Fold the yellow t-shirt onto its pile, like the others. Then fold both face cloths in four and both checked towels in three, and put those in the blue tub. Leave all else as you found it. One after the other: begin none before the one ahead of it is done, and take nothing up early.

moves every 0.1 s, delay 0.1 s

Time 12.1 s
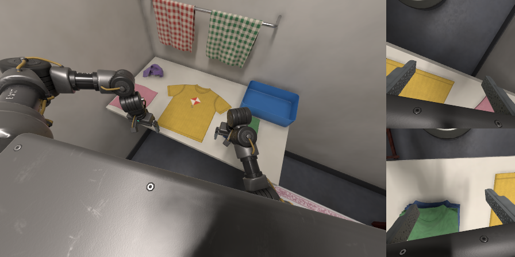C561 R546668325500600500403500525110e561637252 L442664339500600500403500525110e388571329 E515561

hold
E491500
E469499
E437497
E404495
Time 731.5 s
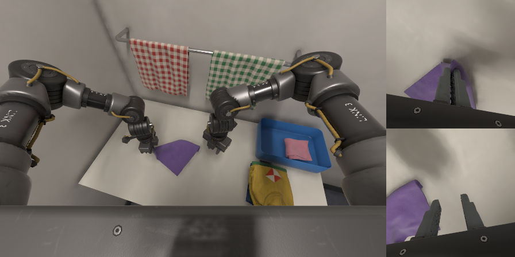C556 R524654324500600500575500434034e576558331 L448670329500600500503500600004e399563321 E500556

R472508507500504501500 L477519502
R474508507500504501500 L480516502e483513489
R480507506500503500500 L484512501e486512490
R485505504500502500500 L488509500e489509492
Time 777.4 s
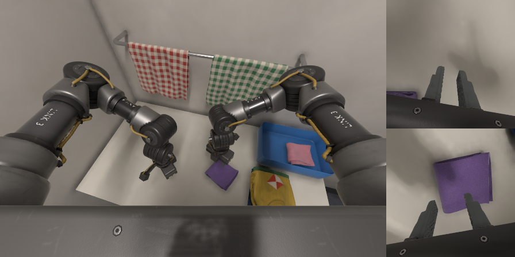C556 R532666312508599493575489435045e578569329 L475659299500600500443500582023e429565329 E500556

R497520501492502500500
R497522500491503500500
R498523500492502499500 L500500500
R499522500495501499500
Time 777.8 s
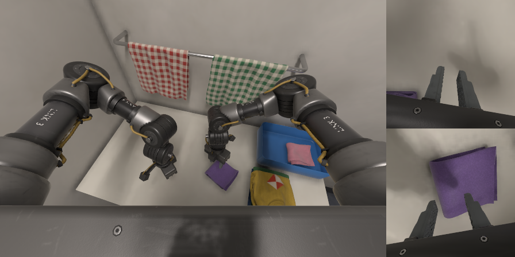C556 R531675312509598480572480434045e575576327 L475659298500600500443500582023e429565329 E500556

R500521500498501500500
R500519500
R501515500
R500510500500500500500
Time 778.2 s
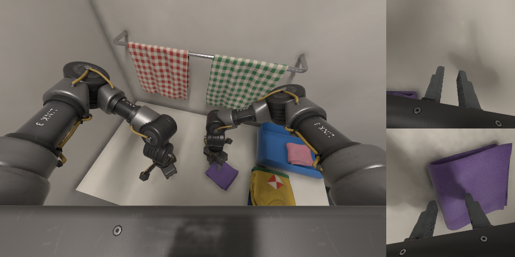C556 R531684312509597477572477434045e574582325 L475659299500600500443500582023e429565329 E500556

hold
hold
R500500500
hold
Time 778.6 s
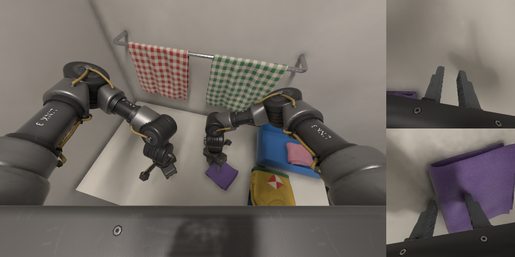C556 R531686313510597477572477434045e573583325 L475659299500600500443500582023e429565329 E500556

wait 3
R500501500
R500502500
R500502500
R500502500
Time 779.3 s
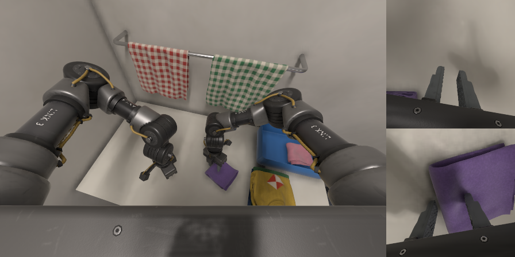C556 R531686313510597477572477434046e573583325 L475659299500600500443500582023e429565329 E500556

R500502500
R501502499500500500495
R502503498
R503503497500500500488
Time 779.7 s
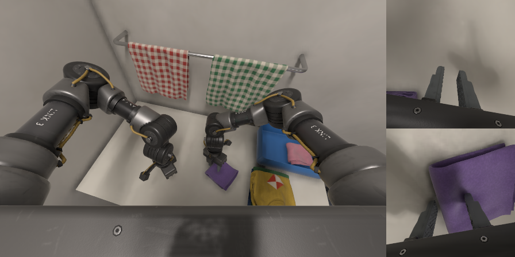C556 R531687313510597477572477434041e573583325 L475659299500600500443500582023e429565329 E500556

R503502497499500500500
R503502497499500500493
R503503497
R503503498500500500493
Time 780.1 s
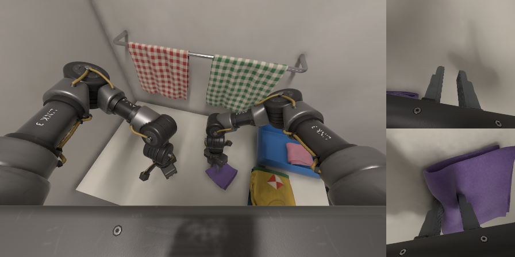C556 R532687312510597476572477434027e574584325 L475659299500600500443500582023e429565329 E500556

R503503497
R503503497500500499492
R504503497
R503504497499500500492
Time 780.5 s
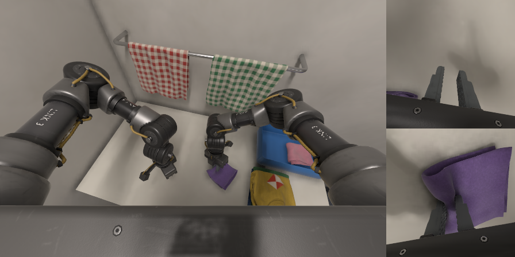C556 R533687311511596476572475435016e574584325 L475659299500600500443500582023e429565329 E500556

R503504497
R504503497500500500493
R504504496500500500493
R504504497500500500494
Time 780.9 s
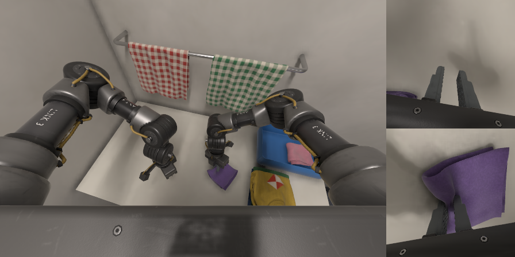C556 R534686310511596475571475435012e575584325 L475659299500600500443500582023e429565329 E500556

R503503498500500500494
R502503498500500500494
hold
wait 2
R502498499
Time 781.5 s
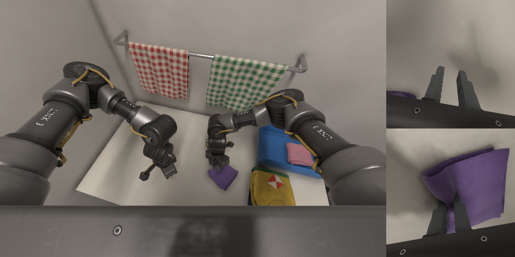C556 R534686310511596475571475435012e575584325 L475659299500600500443500582023e429565329 E500556

R502491498501500501500
R502484498502500502500
R503478498502500503500
R504474496503501503500
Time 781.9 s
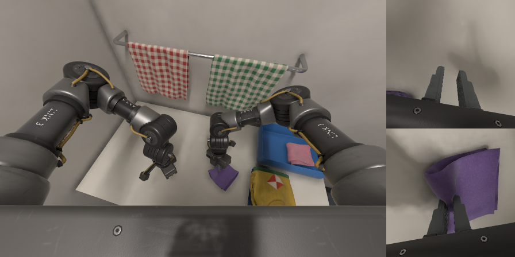C556 R535680309509597477572478434011e579579326 L475659298500600500443500582023e429565329 E500556

R505471494504502503500
R506469492504503504500
R507469490504504504500
R509470489504504503500
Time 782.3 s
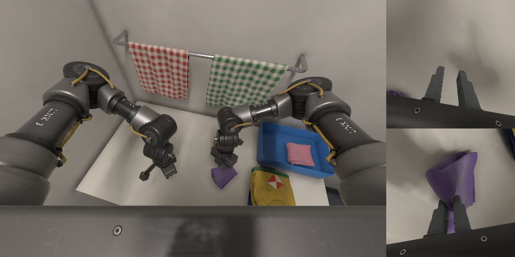C556 R538667305503599483570486430011e589572326 L475659299500600500443500582023e429565329 E500556

R510471489504504503500e519478500
R510474491504504503500e519480499
R511476493504505503500e518482497
R512477497504510501500
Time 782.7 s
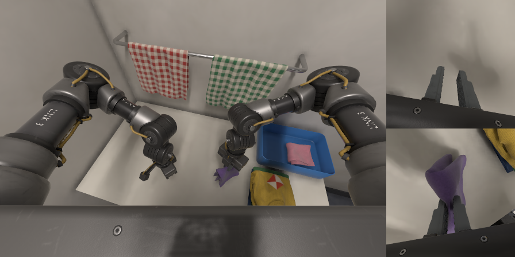C556 R542655302498599489566493425011e597563326 L475659299500600500443500582023e429565329 E500556

R512477501504515500500e510474499
R512478505504516499500e507470500
R513478508504516498500e509472499
R514480510503516498500e513476496 Le500500500
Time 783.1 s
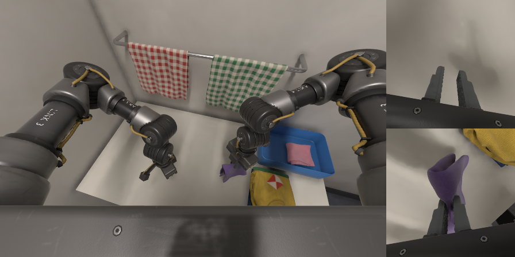C556 R548646303498600496547497412011e601552325 L475659299500600500443500582023e429565329 E500556

R516480512504517499500
R516483512504517499500
R516484512504517499500
R516487511503517498500
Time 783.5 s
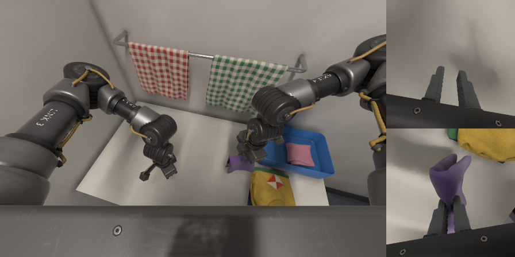C556 R554638309499600502524502403011e608544322 L475659299500600500443500582023e429565329 E500556

R516489510503517498500
R516491509503516499500
R516493507502516500500
R518495505501517501500
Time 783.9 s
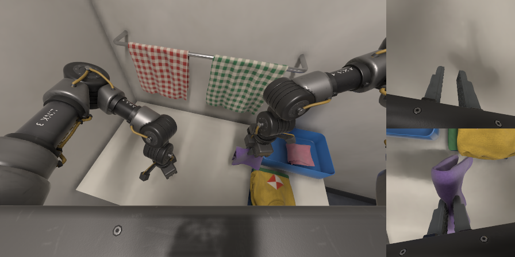C556 R562634312501600505499505400011e615539319 L475659299500600500443500582023e429565329 E500556

R519495505501518501500
R519495505502518501500
R519495504502517501500e520493485
R519495504501517501500
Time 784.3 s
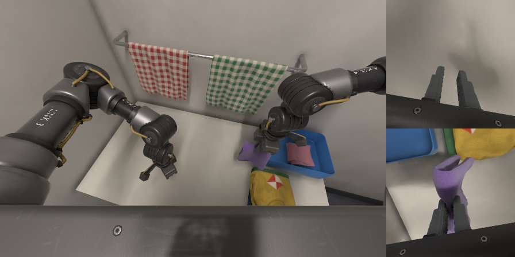C556 R570631314501600507474507404011e624537312 L475659299500600500443500582023e429565329 E500556

R519495504501517501500
R520496503501517501500 L500500500
R520497503501517501500
R520497504501518501500
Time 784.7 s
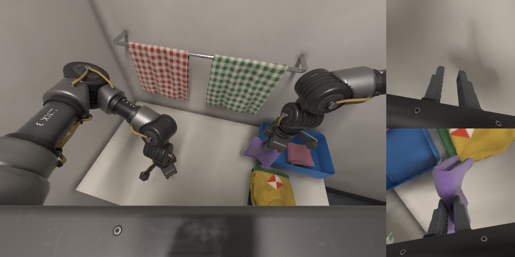C556 R578630316501600508451507413011e632536305 L475659299500600500443500582023e429565329 E500556

R520497504501517501500
R519497504502517501500
R518498505502517500500
R518499505501517500500
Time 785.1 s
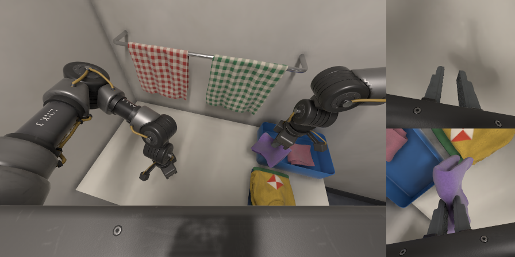C556 R587629318502599510430508429011e639537298 L475659299500600500443500582023e429565329 E500556

R518499506501517501500
R517499507501518501500
R516500507501517501500e509499489
R515500508501517502500e508499489
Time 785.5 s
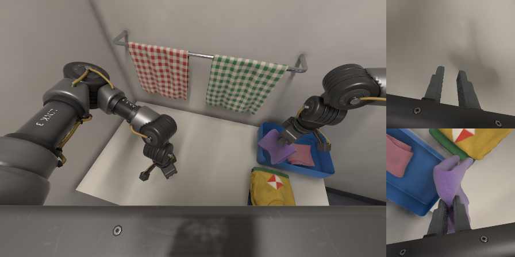C556 R594629321503599510415508449011e644537292 L475659299500600500443500582023e429565329 E500556

R515500509502517502500
R515501509502518502500
R514501509501518502500
R514501510501517502500
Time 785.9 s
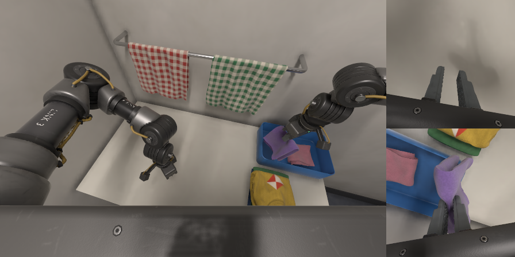C556 R601629325502599511404506472011e647539288 L475659299500600500443500582023e429566329 E500556

R514502511501517501500
R514502511502517501500
R514503511502517502500
R514503511501518502500
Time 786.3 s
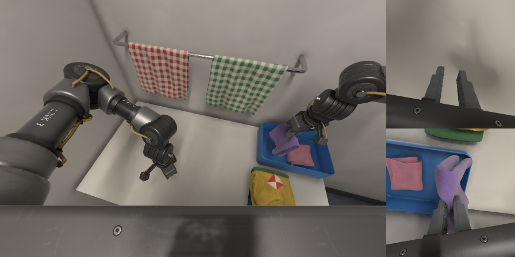C556 R607630330503599513400503496011e649540285 L475659299500600500443500582023e429566329 E500556

R514503512501517502500
R512503512502516501500
R510503510501514501500e499499501
R508503508501511501500
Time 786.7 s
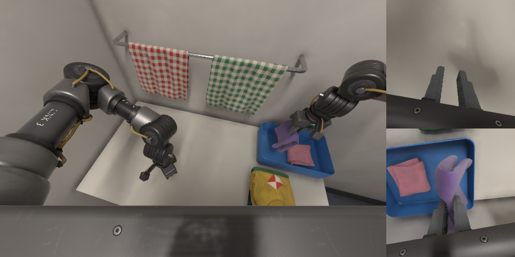C556 R612632335504599513402501520011e649541285 L475659299500600500443500582023e429565329 E500556

R505502506501508501500
R503501502
R501500500500502500500
hold
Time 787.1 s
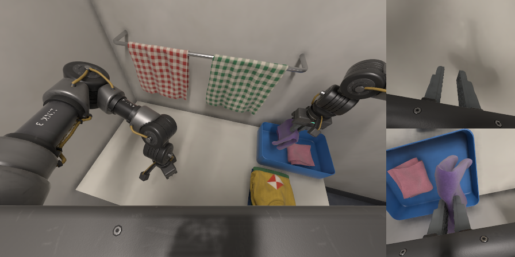C556 R614632336504599514403500526011e649541285 L475659299500600500443500582023e429565329 E500556

hold
hold
hold
R500504501
R501509502
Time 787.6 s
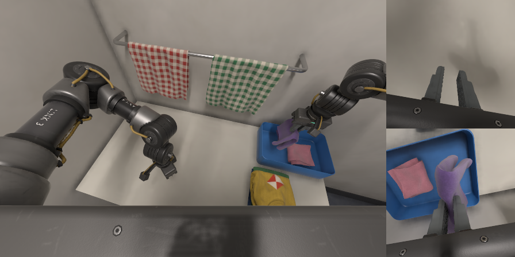C556 R614632336504599514403500526011e649541286 L475659299500600500443500582023e429565329 E500556

R501514503
R501518503
R501521503
R501521503500501501500
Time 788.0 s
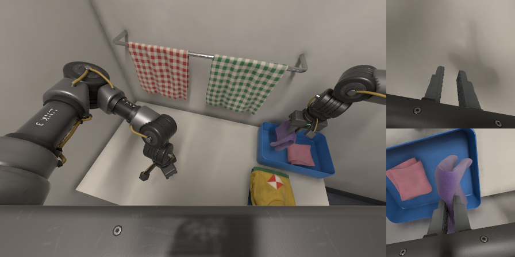C556 R614639338504599513403500526011e648545288 L475659299500600500443500582023e429565329 E500556

R501519503
R500518502
R494515503501501501500
R488512505501501503500
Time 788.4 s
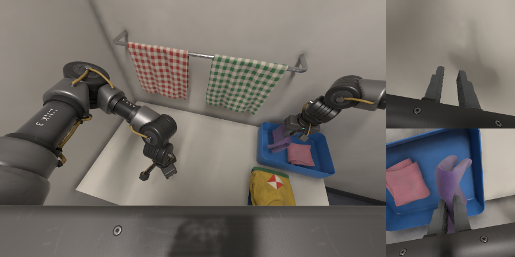C556 R614647339503599513404500526011e646549290 L475659299500600500443500582023e429565329 E500556

R481510507501501504500e492504511
R477510507501501504500
R481512505501501504500
R490513503502501505500
